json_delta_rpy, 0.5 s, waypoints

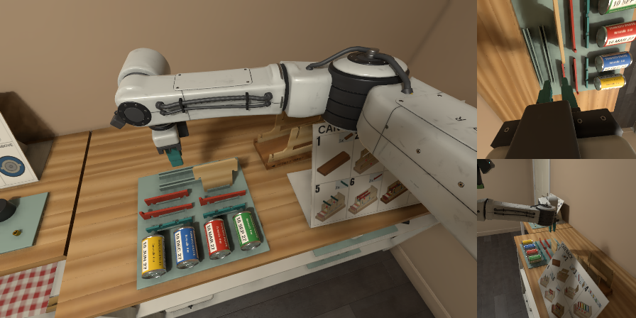R 889 159 176, 0 0 -100, -99 16 0, 22. Base. Camera 510 163 605, 56 -27 -79, -43 -90 0

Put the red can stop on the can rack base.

{"arm": {"position": {"x": -8.6, "y": 64.7, "z": -94.3}, "rotation": {"roll": 0.5, "pitch": -0.1, "yaw": -0.5}}, "base": {"forward": 0.1, "left": 0.1, "turn_left": 0.0}}
